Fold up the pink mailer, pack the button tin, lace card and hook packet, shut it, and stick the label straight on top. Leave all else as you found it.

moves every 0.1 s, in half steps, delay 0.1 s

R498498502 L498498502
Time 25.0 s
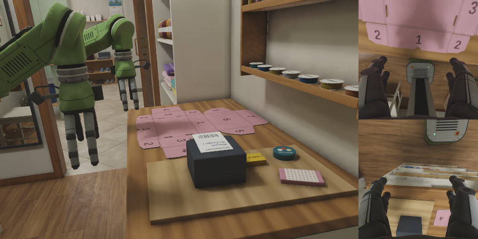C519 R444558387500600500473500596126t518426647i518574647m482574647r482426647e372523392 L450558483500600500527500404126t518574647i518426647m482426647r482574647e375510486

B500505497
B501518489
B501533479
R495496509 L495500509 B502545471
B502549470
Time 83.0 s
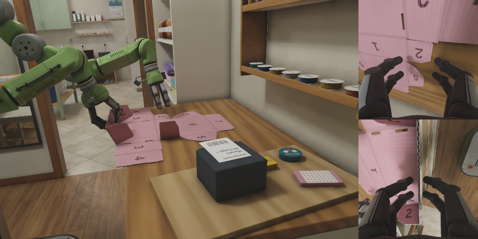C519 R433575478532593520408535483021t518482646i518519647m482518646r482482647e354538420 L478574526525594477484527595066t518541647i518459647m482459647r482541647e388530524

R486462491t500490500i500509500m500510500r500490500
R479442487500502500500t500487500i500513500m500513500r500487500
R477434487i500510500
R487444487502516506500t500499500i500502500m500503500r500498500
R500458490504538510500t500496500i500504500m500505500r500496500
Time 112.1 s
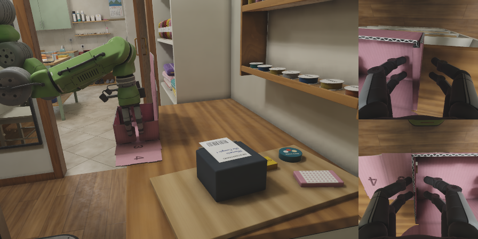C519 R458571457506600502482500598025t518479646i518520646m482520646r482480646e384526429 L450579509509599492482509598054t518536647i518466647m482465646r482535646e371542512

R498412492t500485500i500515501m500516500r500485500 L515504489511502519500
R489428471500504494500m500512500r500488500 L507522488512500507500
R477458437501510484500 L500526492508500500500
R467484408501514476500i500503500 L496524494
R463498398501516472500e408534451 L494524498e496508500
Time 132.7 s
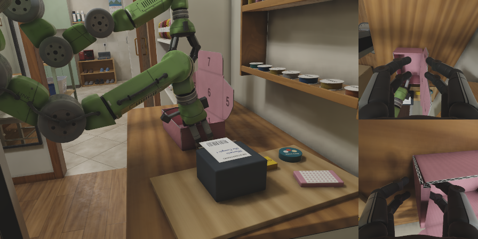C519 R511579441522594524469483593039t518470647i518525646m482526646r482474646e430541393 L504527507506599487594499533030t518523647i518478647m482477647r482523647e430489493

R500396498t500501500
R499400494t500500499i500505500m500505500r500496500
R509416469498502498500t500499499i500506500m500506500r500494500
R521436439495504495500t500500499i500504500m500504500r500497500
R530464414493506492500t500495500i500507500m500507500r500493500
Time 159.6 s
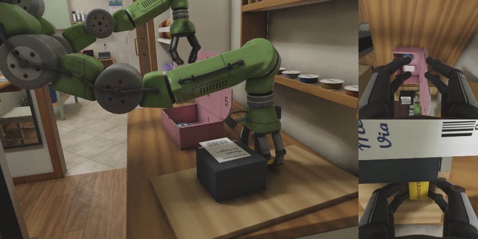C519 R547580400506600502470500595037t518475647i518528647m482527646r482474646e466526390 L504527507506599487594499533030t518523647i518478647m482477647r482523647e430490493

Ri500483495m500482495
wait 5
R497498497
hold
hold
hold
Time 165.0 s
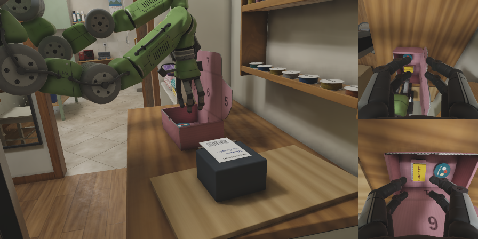C519 R506555458507600503462500592045t518470647i518531646m482530646r482469647e446525413 L504527507506599487594499533030t518523647i518478647m482477647r482523647e430490493

R517446450502438498500t500506499i500493499m500493499r500507499
R517452450502434498500t500501500i500500501m500500501r500501500
R517454450502434498500t500504499i500495499m500495499r500506499
R517454450502434498500t500501501i500500501m500499501r500501501
R520456453502434498500t500502500i500497500m500496500r500503500
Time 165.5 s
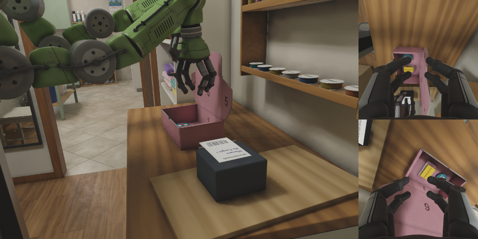C519 R511539445504599510416498554035t518475646i518526646m482526646r482476646e447509404 L504527507506599487594499533030t518523647i518478647m482477647r482523647e430490493

R525458458502434498500t500505499i500492498m500492498r500508498 L504500501
R534462466502434498500t500501500i500499500m500499500r500501500 L512502502500502500500
R551470480502436498500t500504499i500496499m500496499r500504499 L518504504500502502500
R564478495502438498500t500499501i500501501m500502501r500497501 L517506506500502502500
R572486507501444496500 L517506506
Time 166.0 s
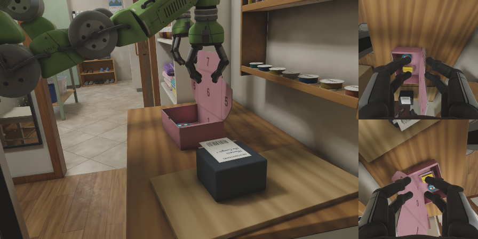C519 R521530437498599513400498498027t518479646i518522646m482521646r482480646e457495402 L507527508505599487595500532030t518523647i518478647m482477647r482523647e434489494

R569490513503452497500 L515504505500502500500
R543494509503470497500
hold
hold
R494496499500500498500
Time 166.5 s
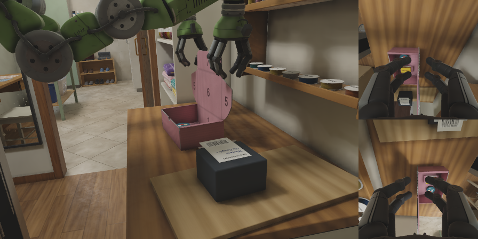C519 R533529439495599513405499469029t518478647i518522646m482522646r482478646e466489404 L510529509504599487595500531030t518523647i518478647m482477647r482523647e436489495

hold
hold
hold
hold
R494518501 L499518496
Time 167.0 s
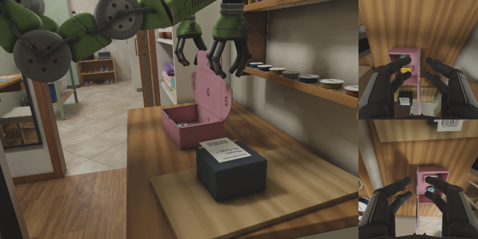C519 R533529439496599514405500469029t518478647i518522646m482522646r482478646e466490404 L510529509504599487595500531030t518523647i518478647m482477647r482523647e436489495

R491538502 L498538491500500498500
R491550504500502498500 L498550489
R495548505t500503500i500498500m500498500r500502500 L500548492500500498500t500496500i500503500m500503500r500497500
R495548505t500505500i500496500m500496500r500504500 L499548494t500494500i500505500m500505500r500495500
R495544505500500498500t500505500m500496500 L497544493500502498500t500494500i500505500m500505500r500495500
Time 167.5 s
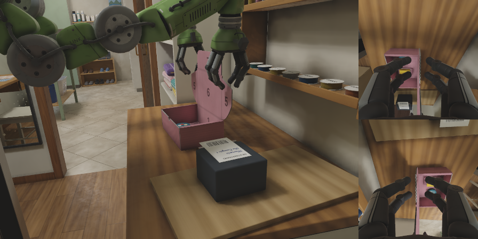C519 R532539440497599514405501470026t518479647i518521646m482521646r482479646e464499405 L510539507505599487595499531027t518521647i518479647m482479647r482521647e435498494

R494528501t500505500i500496500m500496500r500504500 L497528495t500494500i500505500m500505500r500495500
R496510499t500505500i500496500m500496500r500504500 Lt500494500i500505500m500505500r500495500
Rt500505500i500496500m500496500r500504500 Lt500494500i500505500m500505500r500495500
Rt500505500i500496500m500496500r500504500 Lt500494500i500505500m500505500r500495500
Rt500505500i500496500m500496500r500504500 Lt500494500i500506500m500505500r500494500
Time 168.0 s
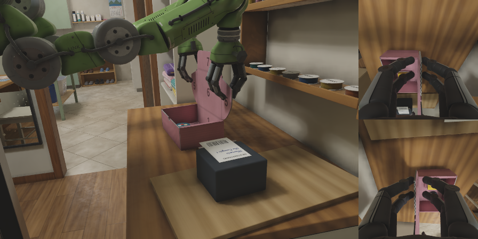C519 R531544441498599514405502470013t518487647i518516646m482515646r482485646e463502405 L510544506506599487595498530010t519512647i518486647m482486647r482514647e434501493

Rt500505500i500496500m500496500r500504500 Lt500494500i500506500m500506500r500494500
Rt500505500i500496500m500496500r500504500 Lt500495500i500506500m500506500r500494500
R494498499500504500500t500505499i500496500m500496500r500504500 L497498497500496500500t500499500i500503500m500506500r500494500
R488498498500522500500t500500499i500496500m500496500r500504500 L491500496500478498500t500495497i500506497m500505497r500495497
R482498496502542498500t500499500i500496500m500495500r500504500 L483500492500458498500t500488494i500515493m500514493r500486493
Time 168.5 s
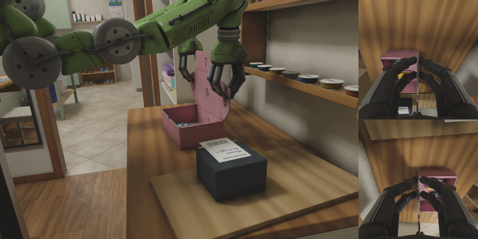C519 R531544441498599514404502472001t518493647i518510646m482510646r482490646e462503404 L510544506506599487595498532000t519507648i518491648m482491648r482508648e434502493

R477498495503552497500i500501500m500501500r500504500 L478500489498448498500t500482490i500523487m500522487r500479487
R474500497503554497500i500499500m500499500r500502500 L478498487499444496500t500481489i500524486m500524486r500478487
R473500500503554497500t500508496i500491496m500490495r500508496 L479500485499446494500t500481490i500523487r500479488
R475502503505554495500t500515493i500482491m500479490r500516491 L481500486500446492500t500482491
R475504503508554493500t500519490i500478487m500473485r500522487 L481502484498446491500
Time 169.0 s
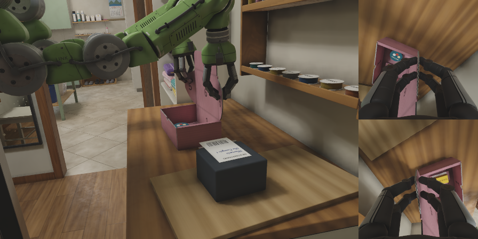C519 R526544440508599515402505518000t519491647i518506645m482510647r482494646e454513403 L506544504515599492570495571000t519506647i518493646m482492646r482506646e426512489

R473504502508554493500i500480489m500475486r500521488 L479502481498446489500
R472504504508554493500 L480504479497448487500
R472504506510552492500m500476487 L480504477497448487500
R472506508513552488500 L482506478495448485500
R474508509515552489500 L484506478495448483500
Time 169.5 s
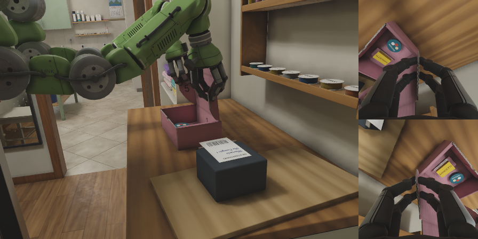C519 R520545441523596515422509562000t519492646i518505645m482508646r482495645e444524401 L501545500527596501528491596000t519506647i518493646m482493646r482506646e417523485

R474510509517550489500 L485508476494450480500
R474510509517550487500 L485510476492450478500
R475512511519548486500e457538491 L485510476490452478500e478526489
R475514511520546484500 L487512477491454476500
R474520507521538478500 L482518480496462469500
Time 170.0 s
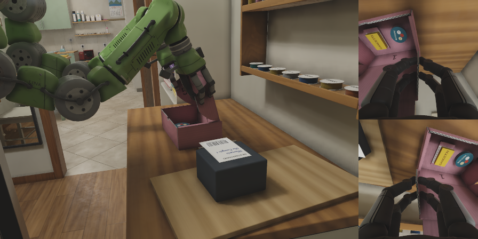C519 R515547443539591515454505589000t519492646i518505645m482508646r482495645e436533400 L498547495539591510486495599000t519506647i518493646m482493646r482506646e409532481

R471526502521528470500 L477524481502472462500
R468534497520514461500 L473532484508486455500
R469542493518504453500 L470540487513496450500
R471548490515498448500 L471544490517502448500
R475546493515496450500 L475542491517504450500
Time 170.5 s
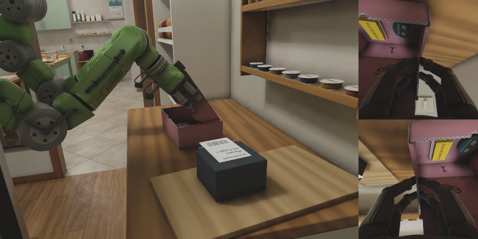C519 R508554443569569520474497597000t519492646i518505645m482508646r482495645e410549384 L492555491568569523466502594000t519506647i518493646m482493646r482506646e378549477

R484532497509496467500 L485528493511504466500
hold
R500506502501498496500r500520489 L502502498501500496500
L502500500
hold
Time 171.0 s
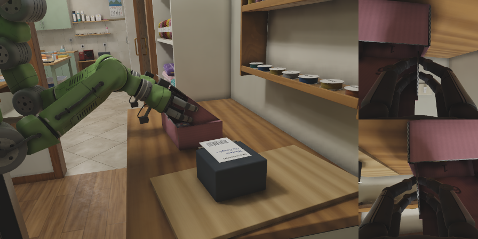C519 R505559442581553525472497596000t519492646i518505645m482507646r482494645e401550376 L490559490580553526467503594000t519506647i518493646m482493646r482506646e366550477

Rt500513494i500485493m500482491r500516492 Lt500479488i500526484m500526484r500475485
Rt500504498i500495498m500494498r500506498 Lt500477486i500529482m500529482r500473483
Rt500499500i500501500m500501500r500499500 Lr500472483
Rt500499500i500501500m500501500r500499500 Li500530482
Rt500499500i500502500m500502500r500499500
R500502500t500498500i500502500m500502500r500499500
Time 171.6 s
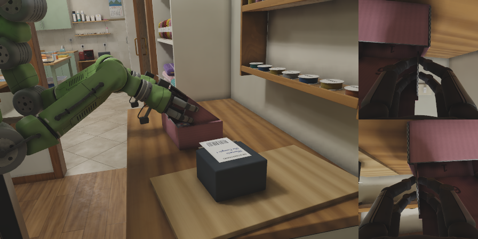C519 R505559442581553525472497596001t519490647i518507645m482509647r482492646e401550376 L490559490580553526467503595000t519505646i518493646m482493646r482506646e367550477

Rt500496500i500504500m500504500r500497500
Rt500496499r500497499
Rt500498499
Ri500502500m500502500r500497500
R494496499t500498501i500505501m500504500r500495501
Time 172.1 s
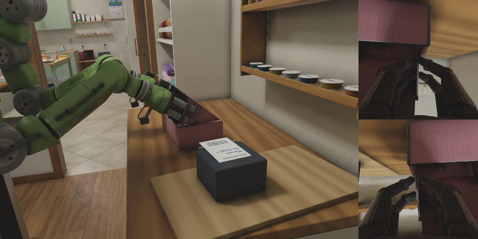C519 R505559442581553525472497596009t519486646i518511645m482513647r482489645e401550376 L490559490580553526468503595000t519505646i518493646m482493646r482506646e367550477

R468484489t500493501i500510501m500509500r500490501
R437470480
R419462475498500500500t500495500
R419460475494496499500i500503500
R432458484478484495500
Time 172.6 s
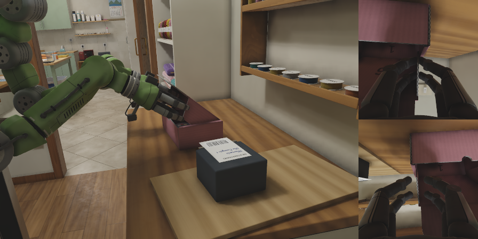C519 R493553438581553525471498596026t519479647i518520646m482521647r482479646e395547366 L490559490580553526468503595000t519505646i518493646m482493646r482506646e367550477

R448458493463472492500i500501500
R459458500455466490500
R465460503453466488500
R472464508452466488500
R481468514451466490500
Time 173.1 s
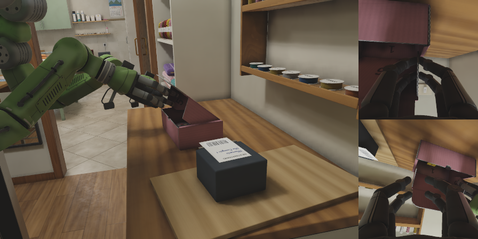C519 R481543437579556527450532580027t519479647i518522646m482522647r482478646e396543362 L490559490580553526468503595000t519505646i518493646m482493646r482506646e367550477

R487470522453464490500
R492472529453464490500
R495476532453464490500
R497478534451466490500e523478538 Le498502500
R499478535453466490500
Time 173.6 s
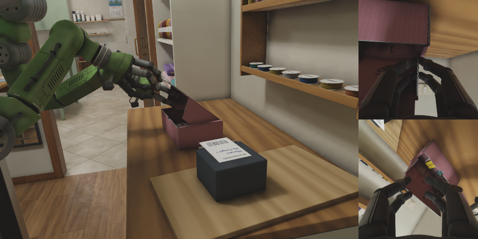C519 R478537443576560527435562545027t519479647i518522646m482522647r482478646e401541369 L490559490580553526468503595000t519505646i518493646m482493646r482506646e367550477

R499476535453464490500
R499478533453464490500
R501480533455466488500
R514494530465474491500
R528512524477482495500t500503500i500498500m500497500r500502500
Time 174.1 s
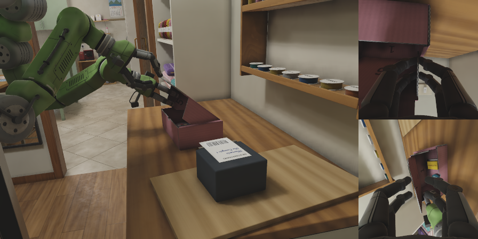C519 R478532452573564523436576494027t519479647i518522646m482522647r482478646e407535379 L490559490580553526468503595000t519505646i518493646m482493646r482506646e367550477

R533524517t500505500i500495500m500495500r500505500
R532526513t500505500
R521518507t500505500i500495500m500495500r500505500
Rt500505500i500495500m500495500r500505500
Rt500505500i500495500m500495500r500505500
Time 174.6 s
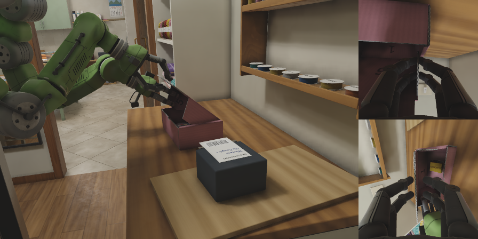C519 R486536456573565522438576481015t519485647i518516646m482517647r482484646e409536384 L490559490580553526468503595000t519505646i518493646m482493646r482506646e367550477

Rt500505500i500495500m500495500r500505500
Rt500501500i500495500m500495500r500505500
Rt500499500i500495500m500495500r500505500 Lt500482490i500523487m500523487r500479488
Ri500495500m500495500r500505500 Lt500494498i500508497m500508497r500492497
Ri500495500m500495500r500500499 Lt500501500i500499500m500499500r500501500
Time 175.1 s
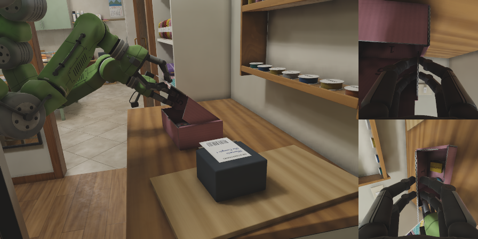C519 R486536456573564523438576481006t519488647i518510647m482510647r482489647e409536384 L490559490580553526468503595000t519505646i518493646m482493646r482506646e367550477

Rt500505498i500495498m500495498r500506497 Lt500501500i500499500m500499500r500501500
Rt500513494i500485491m500484491r500518491 Lt500501499i500499499m500499499r500502499
Rt500520490i500475484m500475484r500529484 Lt500501499i500498499m500499499r500502499
Rt500520489i500472482m500473482r500532481 Lt500506499i500495500m500496499r500505500
Lt500512500i500489501m500488500r500511501
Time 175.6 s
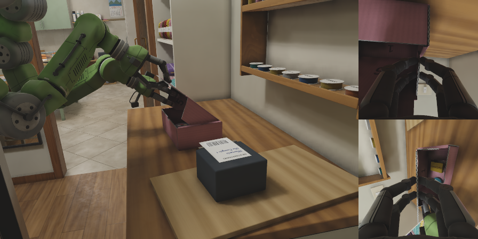C519 R486536456573564523438576481000t519492645i518505645m482505645r482491646e409536384 L490559490581553526468503595003t519510647i518490646m482489646r482508645e367550477

Lt500514500i500489501r500512501
Lt500508500m500493500
Lt500502500m500498500
hold
hold
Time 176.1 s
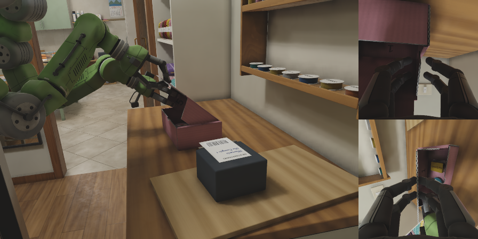C519 R486536456573564523438576482000t519492645i518505645m482505645r482492646e409536384 L490559490581553526467503595027t519522647i518479647m482479646r482521647e367550477

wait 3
L493496496
L466484489
L441472481
L450478485
hold
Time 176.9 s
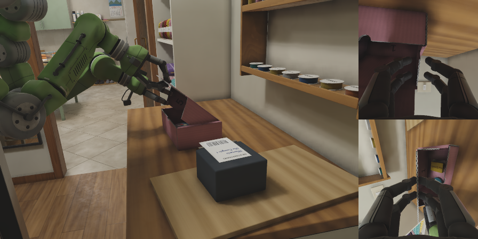C519 R486536456573564523438576482000t519492645i518505645m482505645r482492646e409536384 L482556488581553526468503595027t519522647i518479647m482479646r482521647e361549478

hold
hold
hold
hold
L500498498
hold
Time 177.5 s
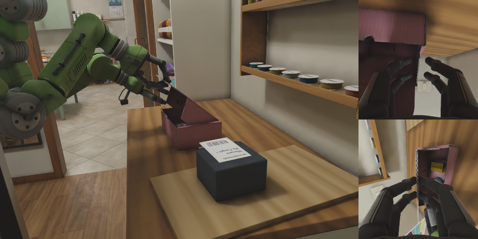C519 R486536456573564523438577482000t519492645i518505645m482505645r482492646e409536384 L482555488581553526467503595027t519522647i518479647m482479646r482521647e359549478

hold
hold
L467484493
L437472497499500504500t500503500i500497500m500497501r500503500
L439474536498500512500
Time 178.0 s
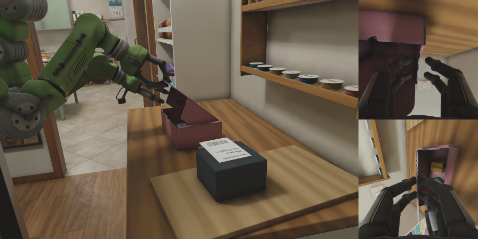C519 R486536456573564523438576481000t519492645i518505645m482505645r482492646e409536384 L476553487580554526468503595028t519522647i518478647m482478646r482521647e354547480

L464486582494500519500m500497500
L490494604493500525500t500504500i500496500m500496500r500504500
L513500603491502531500t500502500i500498500m500497500r500503500
L550508582490502537500t500505500i500494500m500494500r500506500
L584516557489502541500t500502500i500498500m500497500r500503500
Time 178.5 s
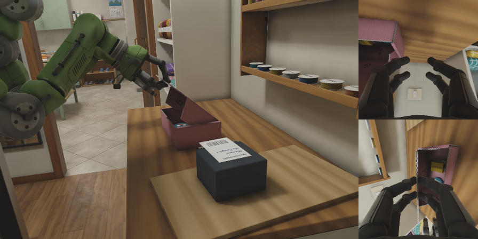C519 R486536456573564523438577482000t519492645i518505645m482505645r482492646e409536384 L473552508568570521468502595037t519527647i518474647m482474647r482526647e364547473

L604522540489502543500t500506500i500494500m500494500r500506500
L607522533489500543500t500502500i500498500m500498500r500502500
Rt500518490i500473483r500531480 L606524529489500543500t500507500i500493500m500493500r500507500
L605522524487502540500t500502500i500497500m500498500r500502500
L601522517488502538500t500507500i500493500m500493500r500507500
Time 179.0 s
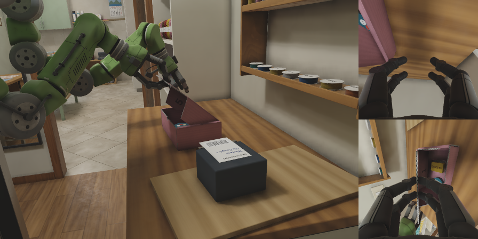C519 R486536456573564523438577482000t519492645i518505645m482505645r482492646e409536384 L502559518534594510470501595052t519534647i518467647m482466647r482533647e415533490

Re500502500 L596522508491502535500t500501500i500499500m500499500r500501500e632404532
L589520478494502529500t500505500i500494500m500494500r500506500
L578518443495500522500t500501500i500499500m500499500r500501500
L559516412497500514500t500506500i500493500m500493500r500507500
L540510396t500501500i500499500m500499500r500501500
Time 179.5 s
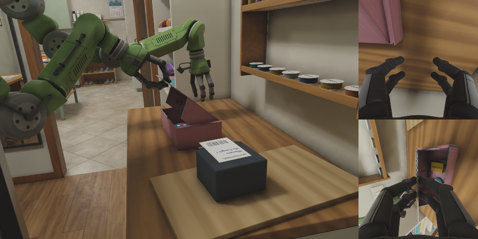C519 R486536456573564523438577481000t519492645i518505645m482505645r482492646e409536384 L523564510510599503470500595061t519539647i518462647m482462647r482538647e442512491

L528508387t500506500i500494500m500494500r500506500
L524506387t500501500i500499500m500499500r500501500
L524508388t500506500i500493500m500493500r500507500
L520508394t500506500i500493500m500493500r500507500
L501506418t500506500
